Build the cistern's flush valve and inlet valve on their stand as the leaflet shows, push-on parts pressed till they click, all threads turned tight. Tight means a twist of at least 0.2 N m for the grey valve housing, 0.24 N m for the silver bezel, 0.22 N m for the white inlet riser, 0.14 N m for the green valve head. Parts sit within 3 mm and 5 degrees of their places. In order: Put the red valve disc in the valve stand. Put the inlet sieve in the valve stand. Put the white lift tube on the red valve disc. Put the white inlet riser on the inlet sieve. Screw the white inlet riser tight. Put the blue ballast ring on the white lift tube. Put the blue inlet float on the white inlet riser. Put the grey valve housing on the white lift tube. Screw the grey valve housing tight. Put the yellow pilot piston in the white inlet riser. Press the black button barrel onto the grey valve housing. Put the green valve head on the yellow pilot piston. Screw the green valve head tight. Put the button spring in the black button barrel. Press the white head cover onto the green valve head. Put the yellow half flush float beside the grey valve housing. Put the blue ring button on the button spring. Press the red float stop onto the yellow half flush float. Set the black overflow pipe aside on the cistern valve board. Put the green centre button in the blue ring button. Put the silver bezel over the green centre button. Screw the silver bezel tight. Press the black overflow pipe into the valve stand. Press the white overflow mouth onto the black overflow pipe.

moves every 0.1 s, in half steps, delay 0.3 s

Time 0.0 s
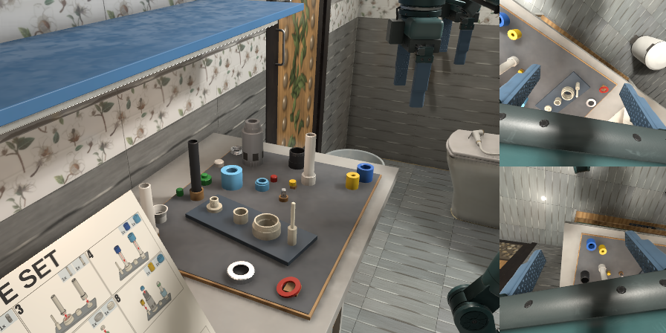C527 R616562504499600500492500400110e648520570 L572562436500600500492500400110e609525373

hold
R500500514 L510508500
R503500534 L526522497
R506500560 L546536497
R506500582 L564550496
R507500594e557548548 L572556496
R507500598e559548542 L574558494
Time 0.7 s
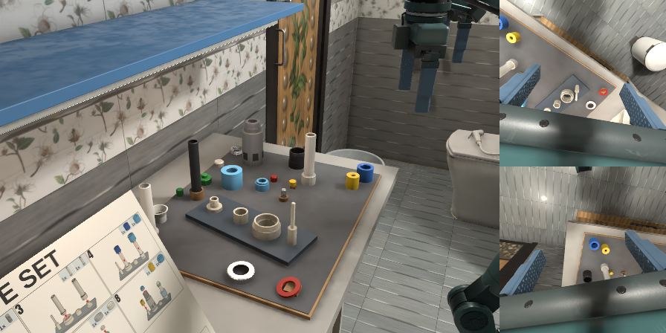C527 R617562508499600500492500400110e650522572 L575565436499600500492500400110e609525371

R506498586 L566552494
R506498568 L552542497
R503500542 L530526497
R501500518 L512510498
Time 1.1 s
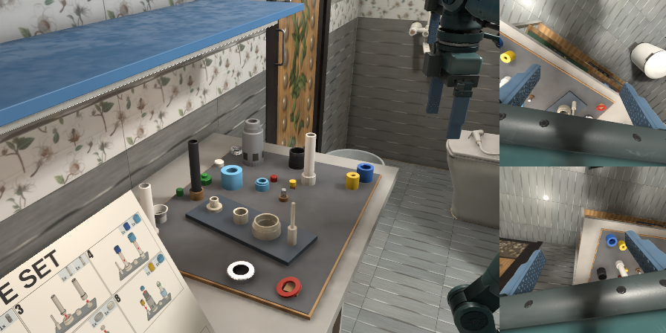C527 R618562528499600499491499400110e661532582 L590577435499600500492500400110e611529363

hold
L500500500
hold
hold
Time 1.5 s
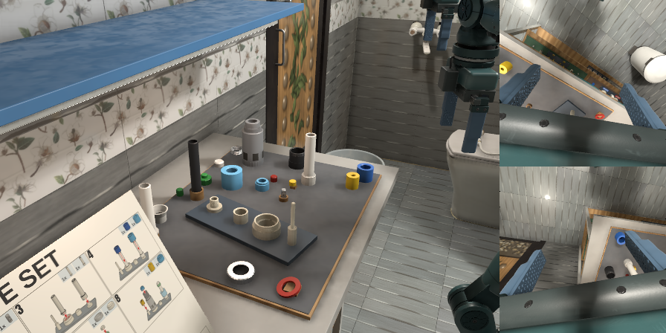C527 R619562536499600500491500400110e666538585 L596582434499600500492500400110e612531361

B501500499
B508500493
B520500481
B534500468
B546500457
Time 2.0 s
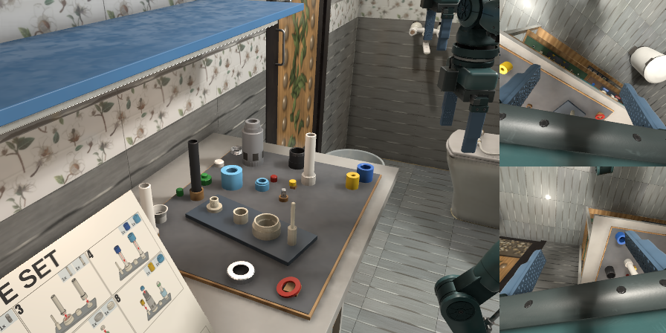C527 R619562536499600500491500400110e666537585 L596581435500600500492500400110e612531361

B556500449
B561499444
B564498441
B562498442
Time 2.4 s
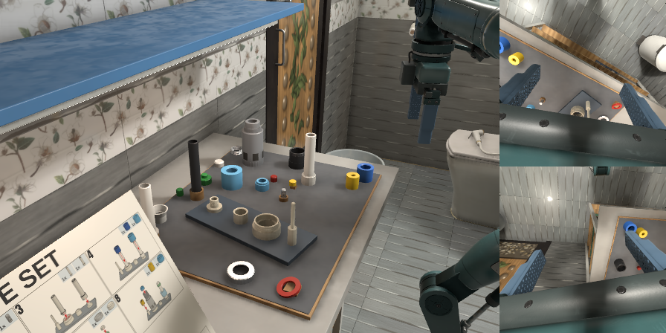C527 R612562544499600500481500402110e665537588 L579581446500600500482500402110e591531369

B559499445
B551499452
B541499461
B529500472
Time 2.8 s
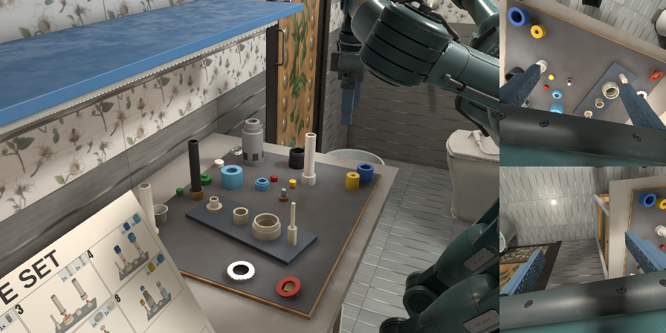C527 R602562560499600500464500407110e661537594 L552582469500600500465500406110e552531391

B516500485
hold
hold
hold
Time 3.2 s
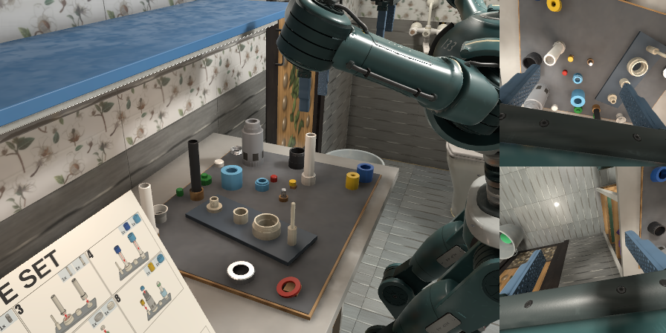C527 R597562571499600500455500411110e660537599 L538582486500600500455500411110e527531410

hold
hold
hold
hold
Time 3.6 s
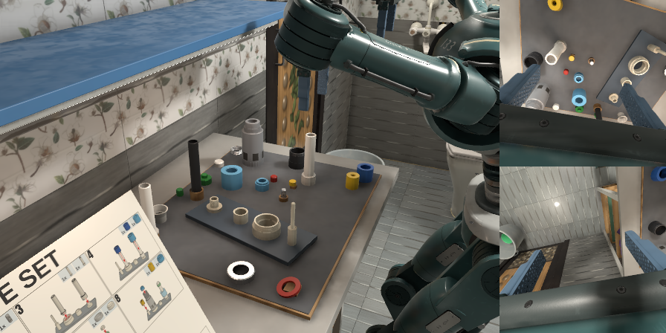C527 R598562570499600500455500411110e660537599 L538581485500600500455500411110e525531411

E502500
E518498
E545494
E568490
E573490
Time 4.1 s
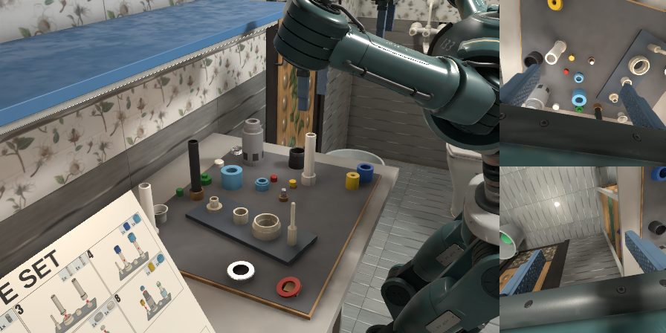C527 R597562570499600500455500411110e660537599 L538582485500600500455500411110e525531411

E555492
hold
hold
hold
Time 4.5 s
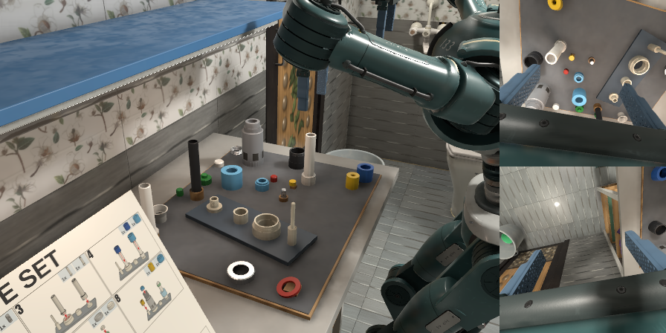C527 R597562570499600500455500411110e660537599 L538582485500600500455500411110e525531411

hold
hold
hold
L497502482
L491508463500498498460
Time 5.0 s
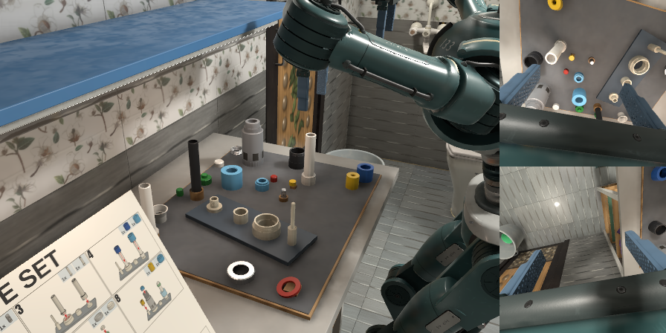C527 R597562570499600500455500411110e660537599 L538582485500600500455500411110e525531411

L483520437500494496460
L479532417500492494460
L478540403499490492460
L478542399499490490465e534544397
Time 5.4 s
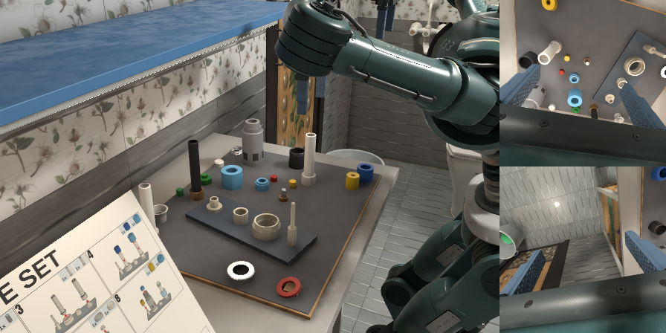C527 R597562570499600500455500411110e660537599 L537583480501600500456501410106e526532407

L480540399499488490500e544542398
L480540401499486490500
L480544401499486488500
L480548403501486488500
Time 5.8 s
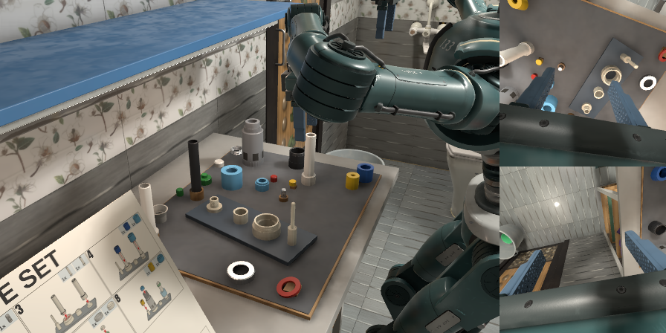C527 R597562570499600500455500411110e660537599 L532591460507600501463503407070e530541387

L480550405501486488500
L483552407501486490500
L483556409501486490500
L483560411501486490500
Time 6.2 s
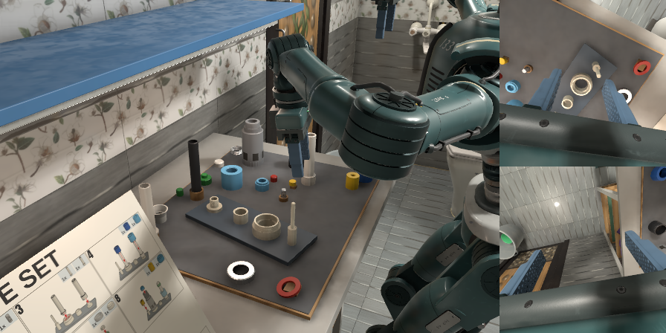C527 R597562570499600500455500411110e660537599 L527601439515599503473507404057e542552368

L481566415501488490500
L482570419501488492500
L484574427501490492500
L487574437500492494500
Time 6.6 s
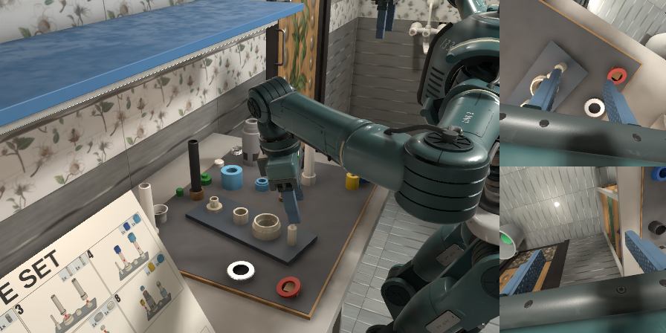C527 R597562570499600500455500411110e660537599 L524613420523597506484510402057e556559357

L491566459500494496500
L494550478
L497528492
L498508498500500500500
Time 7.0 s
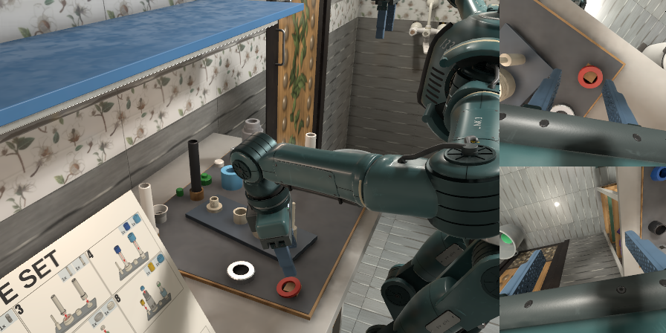C527 R597562570499600500455500411110e660537599 L521629405528596509491512401057e562562353

hold
hold
L500512502
L500526502500500498500
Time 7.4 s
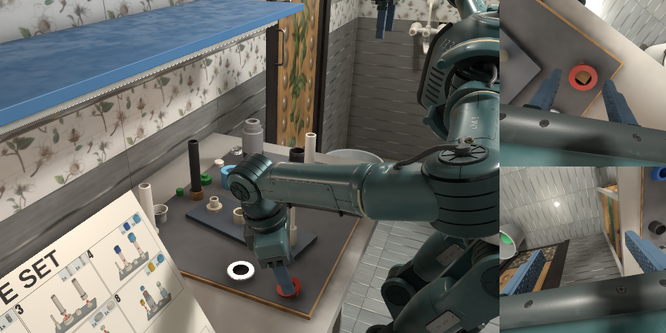C527 R597562570499600500455500411110e660537599 L520634403528595509492512401057e562562354

L500530502
L500524500
L500514500
hold
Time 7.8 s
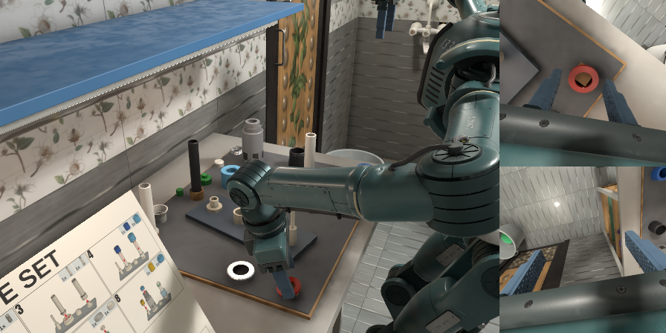C527 R597562570499600500455500411110e660537599 L520637404529595509492512401057e561562354

hold
L500500500500500500483
hold
hold
hold
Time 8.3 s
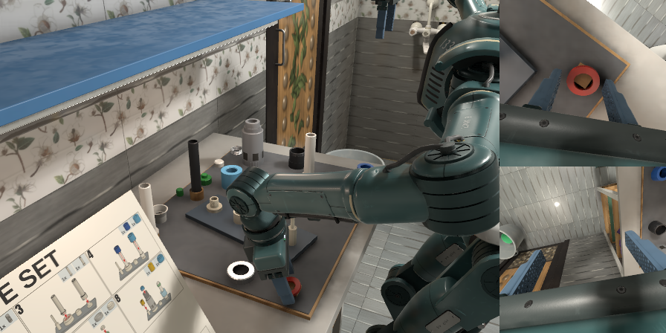C527 R597562570499600500455500411110e660537599 L520640404529595509492512401057e560562355

hold
hold
L500482502498500502497
L498462504
L493452519498500504500
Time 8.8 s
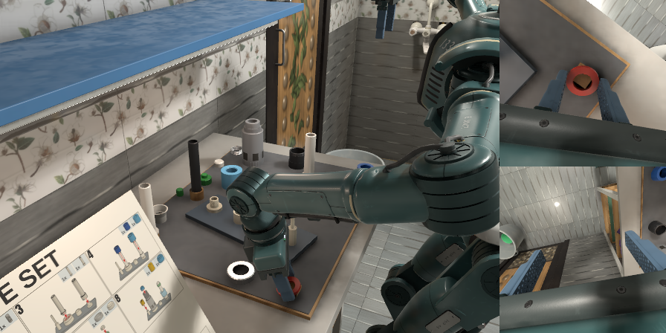C527 R597562570499600500455500411110e660537599 L520640404529595509492512401043e560562355

L489452537499500508500
L481458564497500514500
L474466582493500519500
Re502500500 L474482596492500523500e437484541
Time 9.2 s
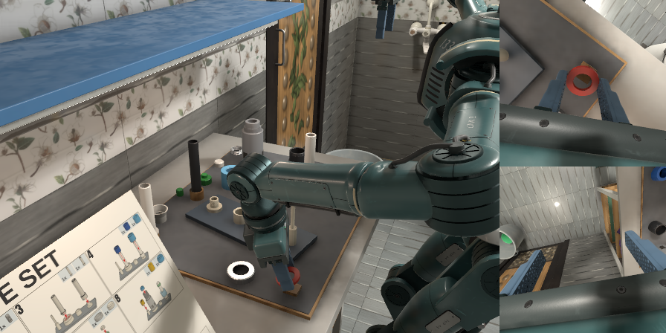C527 R597562570499600500455500411110e660537599 L519633405527596508492511401042e561561354

L476496602494500523500
L480504600496500522500
L487512595495500518500
L490512577497500514500
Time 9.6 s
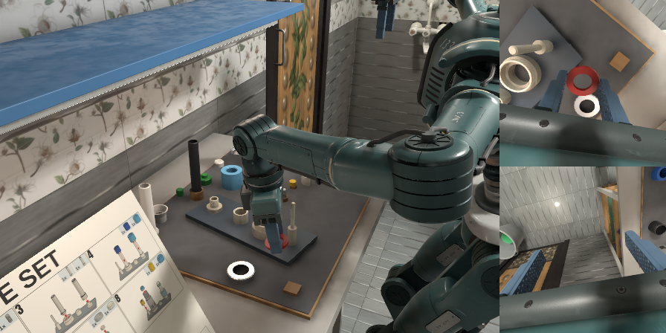C527 R597562570499600500455500411110e660537599 L515626419517598505491507401042e551560360

L494510555499500508500
L498506528
hold
hold
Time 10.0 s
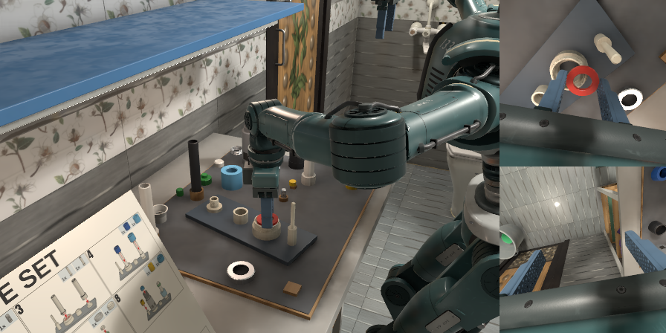C527 R597562570499600500455500411110e660537599 L512628440502600501490501400042e538557372

hold
hold
L500508500
L500516498
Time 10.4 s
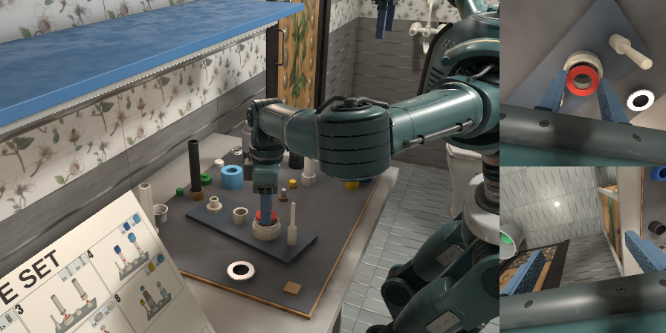C527 R597562570499600500455500411110e660537599 L511629445500600500491500400042e535557375

hold
L500504500
hold
hold
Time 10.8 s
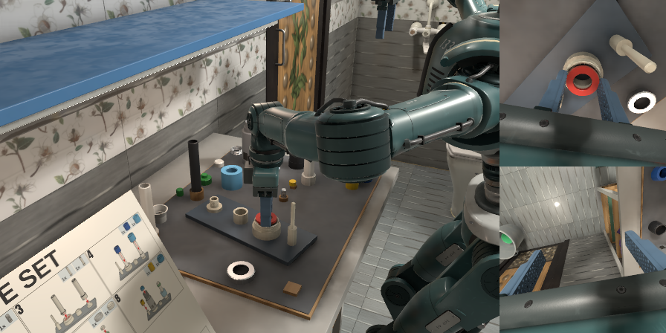C527 R597562570499600500455500411110e660537599 L511631445500600501491501400042e535557375

L500500500500500500510
hold
hold
hold
L500498500
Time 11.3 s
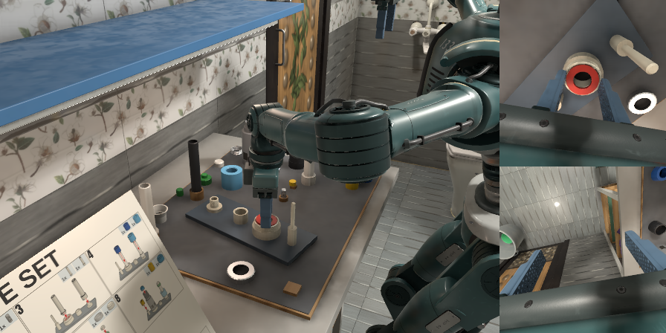C527 R597562570499600500455500411110e660537599 L511631445500600501491501400050e535557375

L500484500
L502468502500500500473
L505466518500498500500
L509474535500494500500
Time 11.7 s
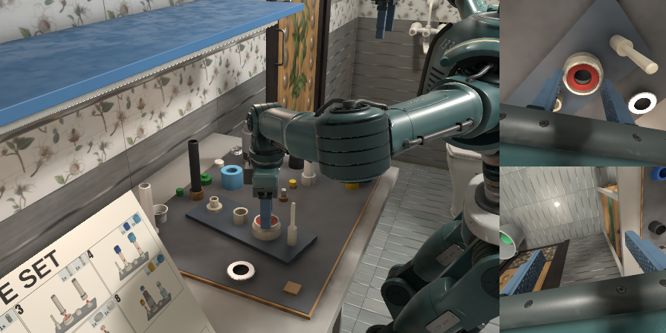C527 R597562570499600500455500411110e660537599 L511631445500600501491501400052e535557375

L517488561500488500500e468482549
L524502580500484500500e457484570
L527514590500480500500
L529522592500478500500
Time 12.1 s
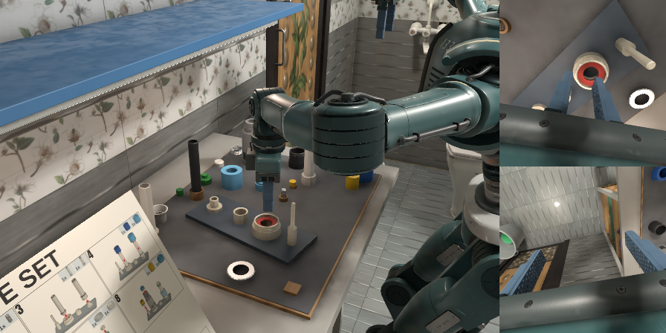C527 R597562570499600500455500411110e660537599 L513624450500600501494501400025e534555377

L529526590500480500500
L527526584502482500500
L519522565502488500500
L514516545502494500500
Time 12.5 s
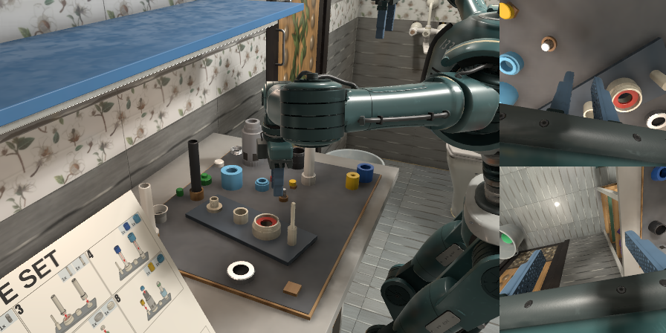C527 R597562570499600501455500411110e660537599 L519628469500600500508500400025e525554393

L508508523
L503502508500498500500
hold
hold
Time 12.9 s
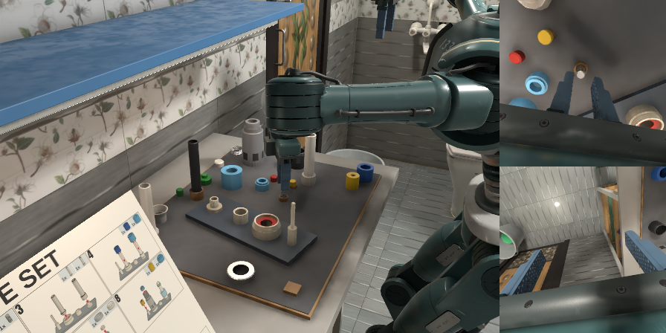C527 R597562570499600500455500411110e660537599 L523632481500600501516501401025e520556408

hold
L500500500
L500506500
L500516500
L500522498
L500522498
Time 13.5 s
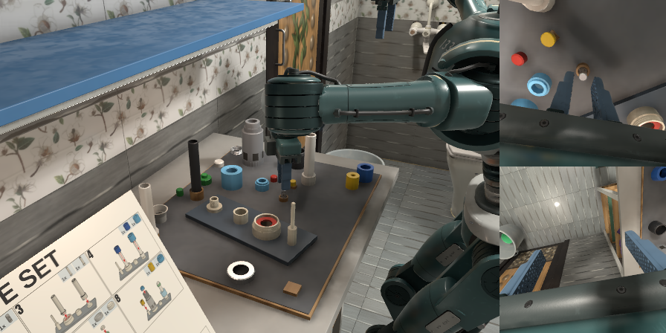C527 R597562570499600500455500411110e660537599 L523632482500600501517501401025e520556409

L500516500
hold
hold
L500500500500502500475
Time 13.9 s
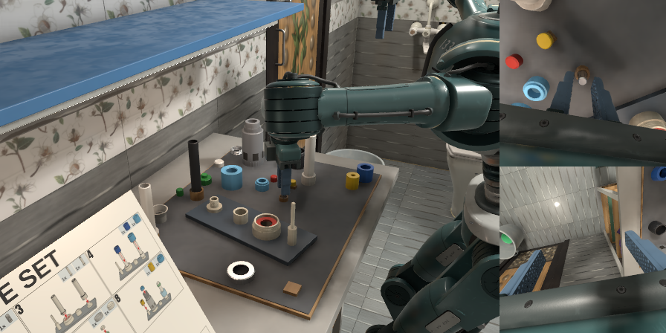C527 R597562570499600500455500411110e660537599 L523636481500600501517501401025e520558409

hold
hold
hold
hold
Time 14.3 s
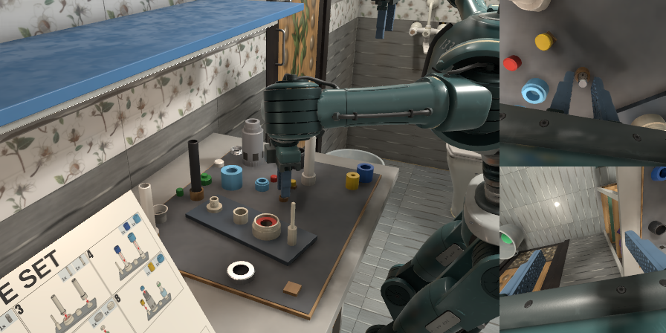C527 R597562570499600500455500411110e660537599 L523637482500600501516501401022e520559409

hold
L500480500
L498462500500498500500
L486454497500496500500e503472488
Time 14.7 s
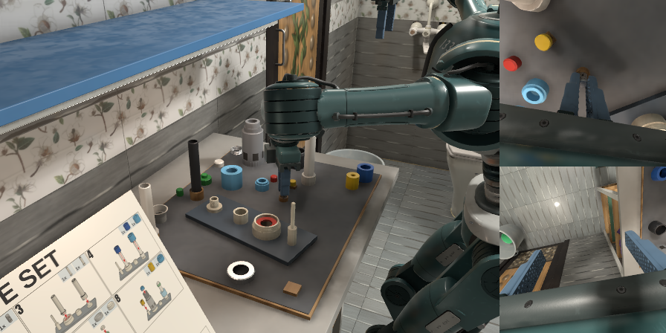C527 R597562570499600500455500411110e660537599 L523637482500600501516501401011e520559409

L469458490500494500500
L440464481500488500500
L415472471500484500500
L401484464500480500500
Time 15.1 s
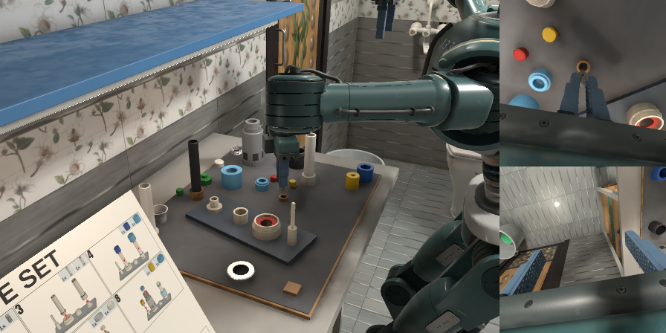C527 R597562570499600500455500411110e660537599 L521629481500600501518501402011e520556408

L399492462500478500500
L399498464500480500500
L403502468500482502500
L422502472498486502500
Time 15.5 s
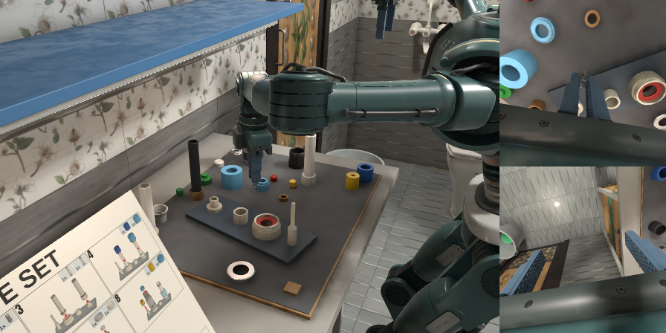C527 R597562570499600500455500411110e660537599 L503624475500600501530501405011e521554403

L446502480
L473502490500498500500
hold
L498500500
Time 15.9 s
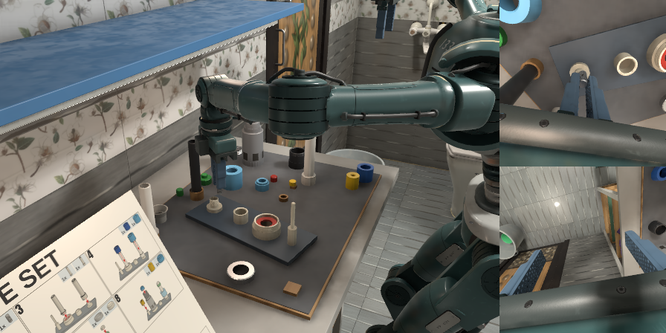C527 R597562570499600500455500411110e660537599 L485624468500600500541500409011e521555403

hold
hold
L502508502
L502518502
L502524502
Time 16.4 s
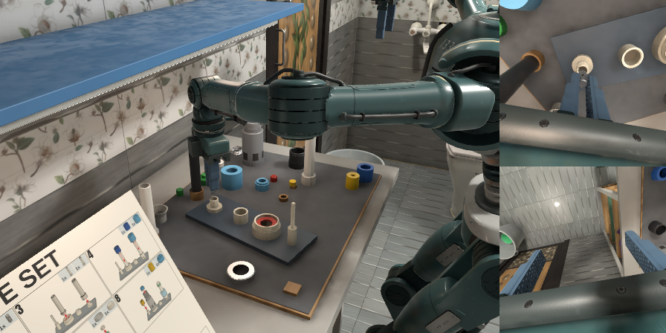C527 R597562570499600500455500411110e660537599 L482624467500600501541501409011e521556404

L500524502
L500524500e498500506
L500522500e500502502
L500512502
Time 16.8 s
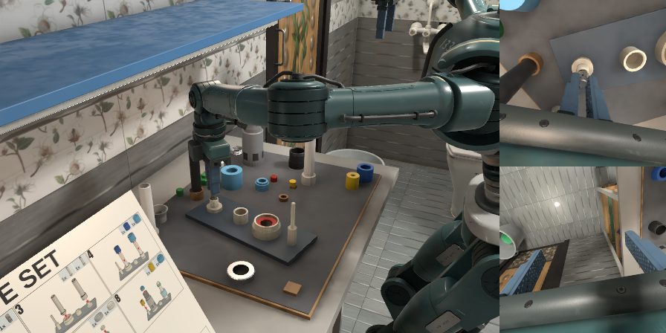C527 R597562570499600500455500411110e660537599 L483627468500600501541500409011e521557404

hold
L500500500
hold
L500500500500500500513
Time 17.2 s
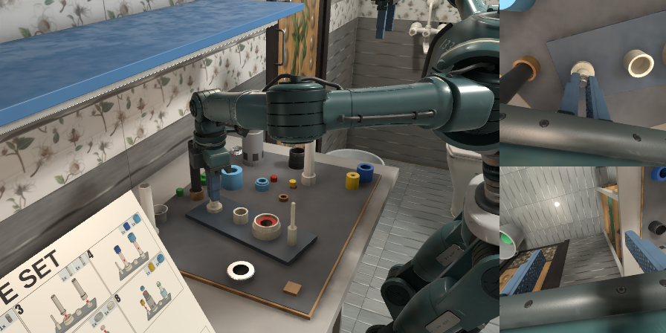C527 R597562570499600500455500411110e660537599 L483632468500600501541501409011e521558405

hold
hold
hold
L496500498
L479496490
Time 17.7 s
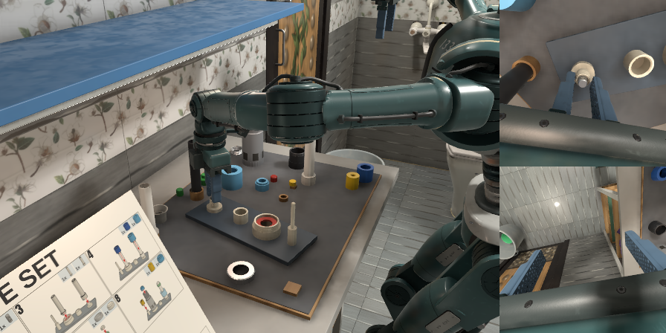C527 R597562570499600500455500411110e660537599 L483632468500600501541501409024e521558405

L460492479
L439486463
L424480450500500500513
L419474440
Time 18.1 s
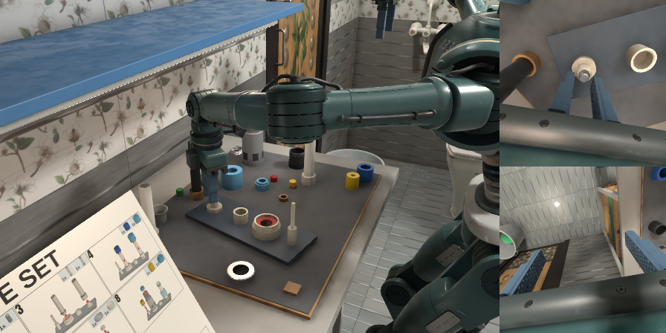C527 R597562570499600500455500411110e660537599 L480631467500600501541501409024e521558405

L427472438
L444476446
L461484463
L480492479498500502500
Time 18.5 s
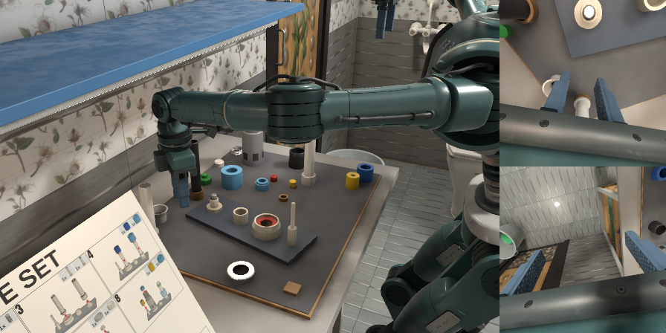C527 R597562570499600500455500411110e660537599 L464627456500600501541500409037e520559407

hold
hold
hold
L483502493
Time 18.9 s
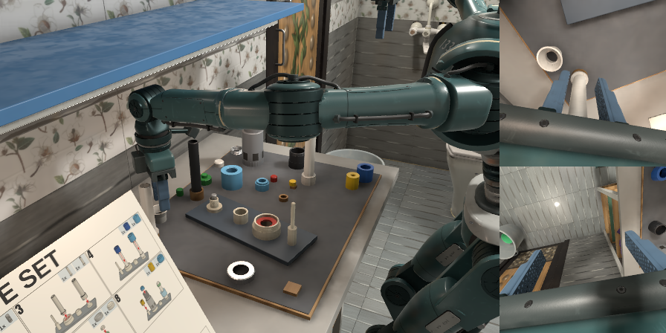C527 R597562570499600500455500411110e660537599 L457624449500600500541500409037e520558409

L469504486500498500500
L467506487
L473506488
L483502493
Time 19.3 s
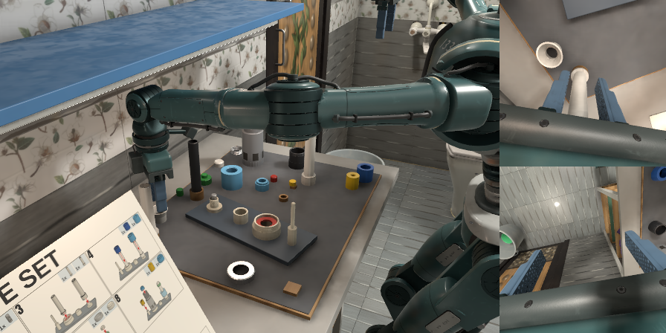C527 R597562570499600500455500411110e660537599 L455624448500600500542500409037e520559409

hold
hold
L500500498500500500484
hold
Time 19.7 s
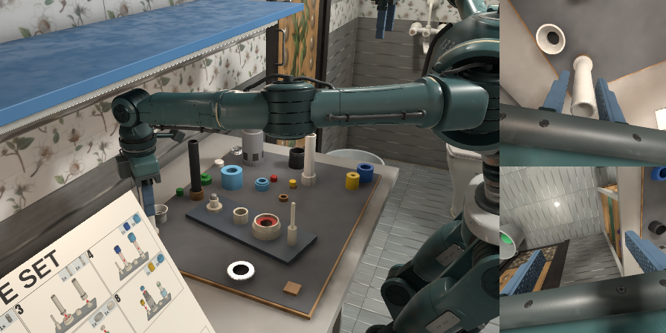C527 R597562570499600500455500411110e660537599 L450625446500600500542500409037e519561416

hold
hold
hold
L500500500500500500496
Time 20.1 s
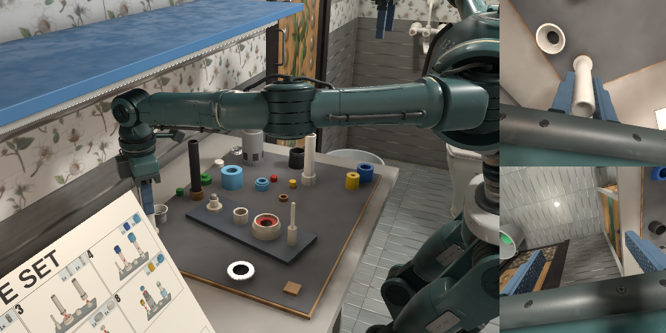C527 R597562570499600500455500411110e660537599 L450625445500600500542500409024e519561416

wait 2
L500484500
L502470500
L512468499
L528478496
L554490492
L575494488
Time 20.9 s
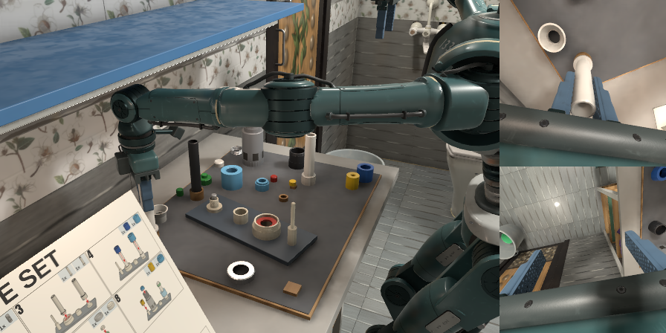C527 R597562570499600500455500411110e660537599 L450622445500600500542500409023e519559415

L593496487e531480405
L603494488e535480413
L608490492
L606484496
